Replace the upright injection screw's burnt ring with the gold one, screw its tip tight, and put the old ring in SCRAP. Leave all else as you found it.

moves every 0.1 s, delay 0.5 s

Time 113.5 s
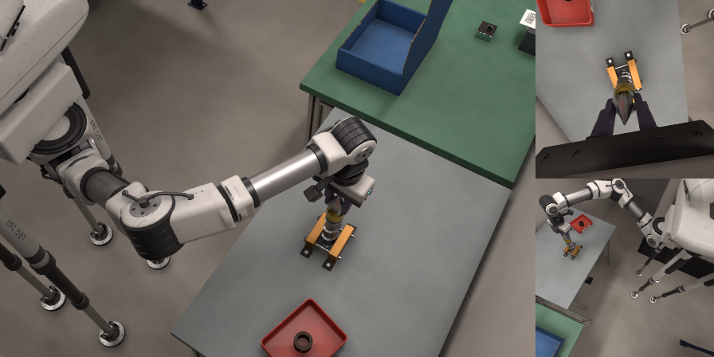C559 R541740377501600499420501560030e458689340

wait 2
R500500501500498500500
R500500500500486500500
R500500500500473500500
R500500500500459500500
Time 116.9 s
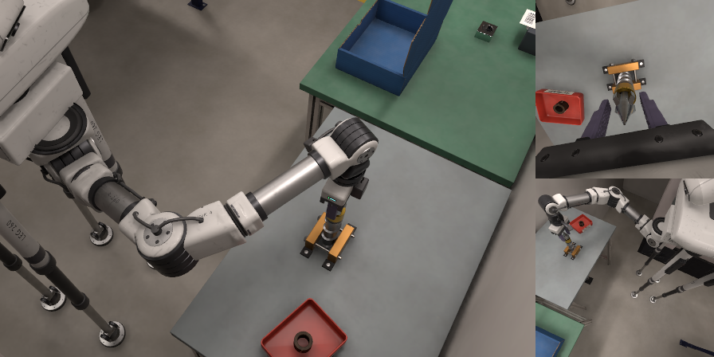C559 R541740378500600500529500596048e462702338

hold
R500500500500500500460
R500500500500500500460
R500500500500500500460
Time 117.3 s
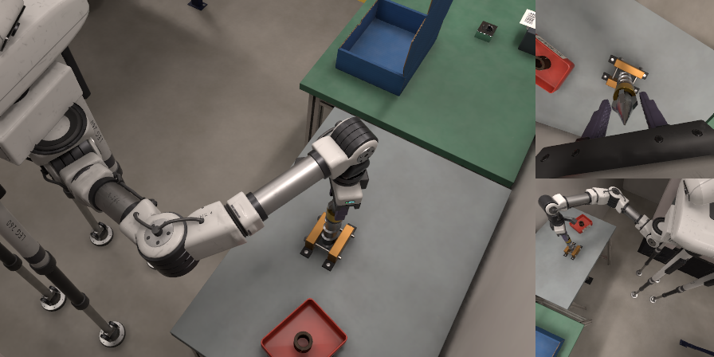C559 R541740378500600500486500599048e462703338

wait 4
R500500500500500500461
hold
hold
R500500500500507500500
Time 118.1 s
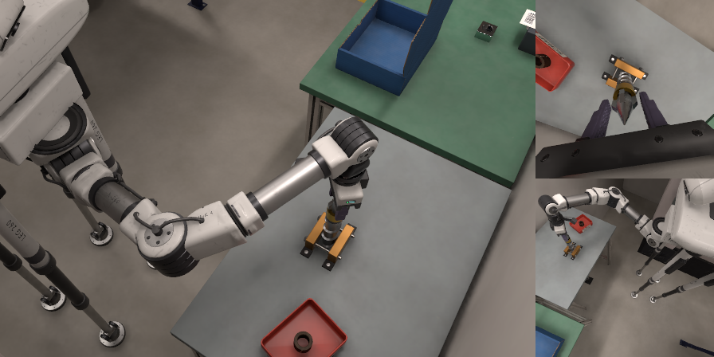C559 R541740378500600500486500599044e462703338

R500500500500520500500
R500500500500535500500
R500500500500547500500
R500500500500554500500
R500500500499556500500
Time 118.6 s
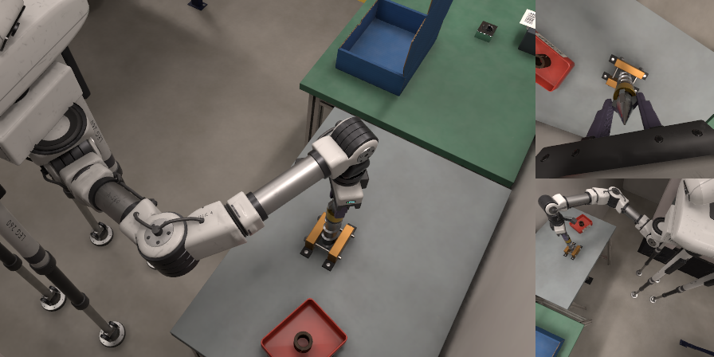C559 R541740378500600500487500599038e462703338

R500500500499557500500
R500500500499557500500
R500500500499557501500e497487503
R500500500499556501500
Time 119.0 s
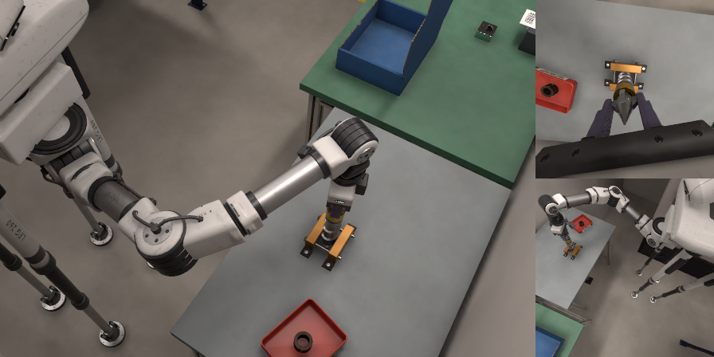C559 R541740378500600500542500591038e461701338

R500500500499556501500
R500500500499557501500
R500500500499557501500
R500500500499557501500
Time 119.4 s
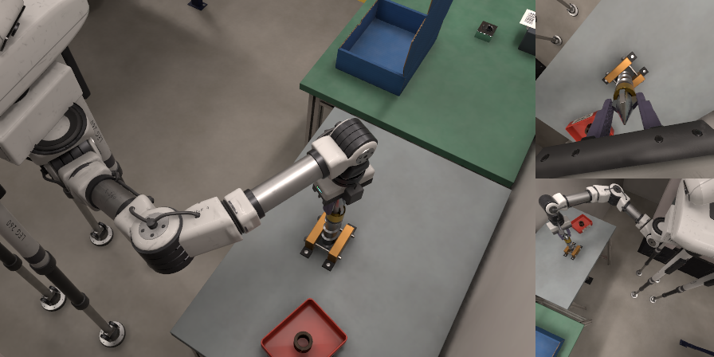C559 R541741378500600501595499530038e460697338

R500500500500557501500e501498502
R500500500500556501500
R500500500500556501500e501498502
R500500500500557501500e502504500
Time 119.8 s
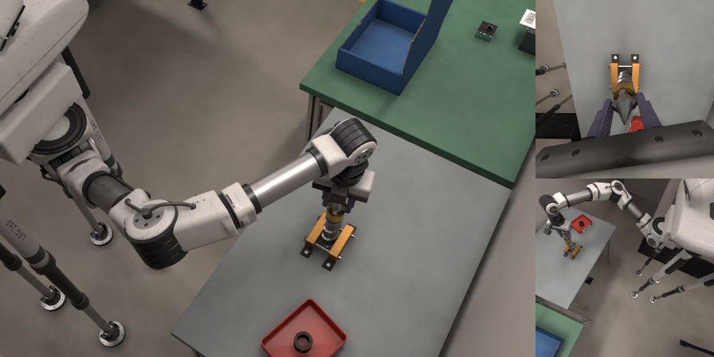C559 R541741377501600500591499459038e459693339

R500500500500557501500
R500500500500557501500e502501501
R500500500500557501500e502504499
R500500500500557501500
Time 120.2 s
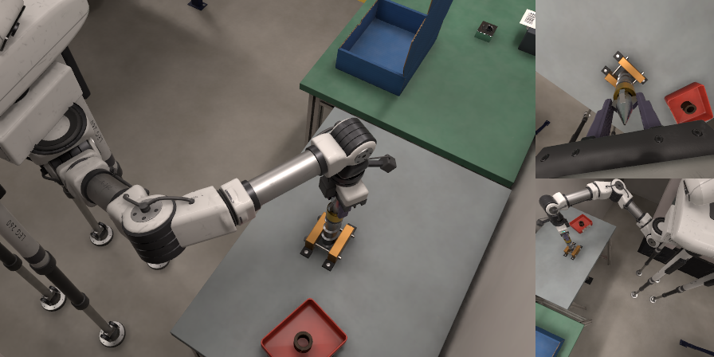C559 R541741377501600500531500405038e458691340

R500500501500556501500e501498502
R500500500499556501500e502502501
R500500500499557501500
R500500500500557501500
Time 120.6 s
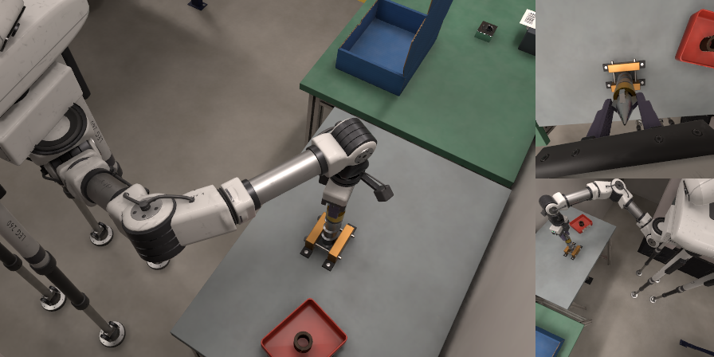C559 R541741377501600500441500419038e458692339

R500500501500551501500
R500500501500542501500
R500500501500528501500
R500500501500513501500
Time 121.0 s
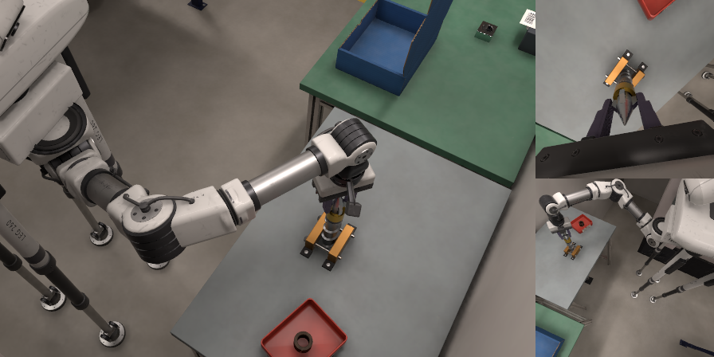C559 R541741377501600500402501479038e458691339

hold
hold
R500500501500499501510
hold
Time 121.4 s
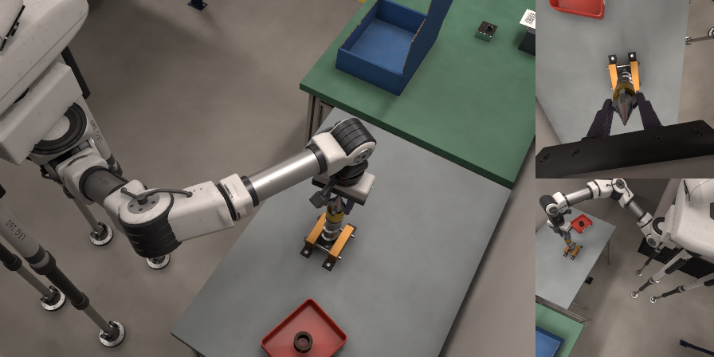C559 R541741377501600500417501555038e457687341

hold
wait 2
R500500500500500501500
R500500499500498501500
R500500499500487500500
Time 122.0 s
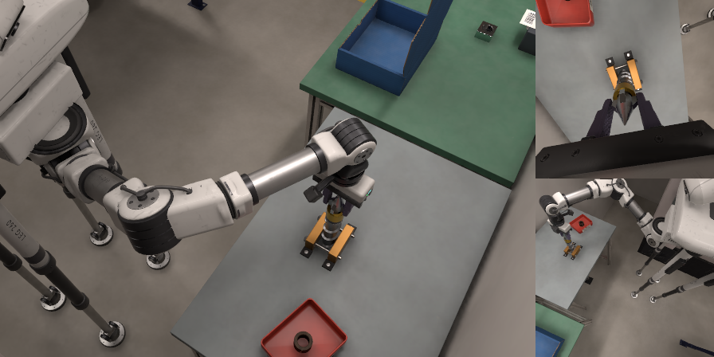C559 R541741377501600500420501560038e457686341

R500500500500473500500
R499500500501458500500
R500500500501448500500
R500500499500445499500
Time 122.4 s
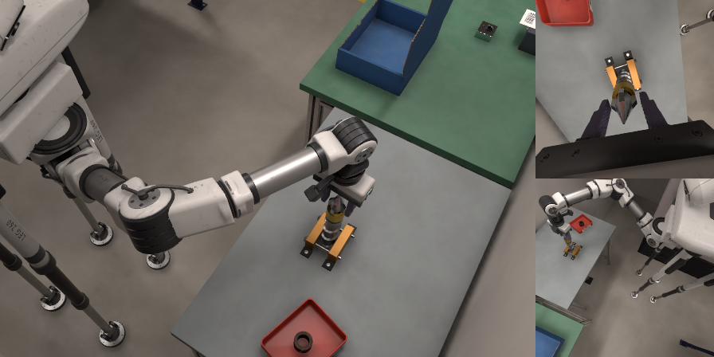C559 R541741378500600500420500560048e458687342

R500501500500444500500
R500500500500443500500
R500500500501443500500
R500500500501444500500
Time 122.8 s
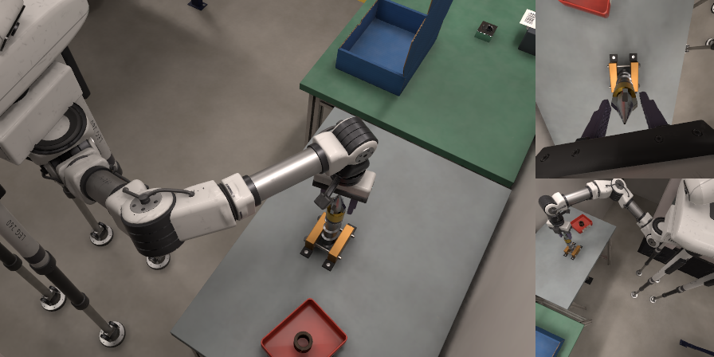C559 R541741378500600500404500527048e458689341

R500500500501444500500
R500500500500443499500
R500500500500443499500
R500500500500443500500e502512498
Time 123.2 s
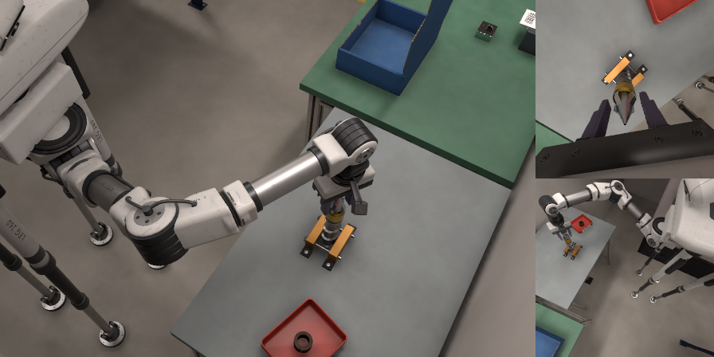C559 R541741378500600500421500439048e459694339

R500500500501443500500
R500501500501444500500
R500500499500444500500
R500500500500443500500
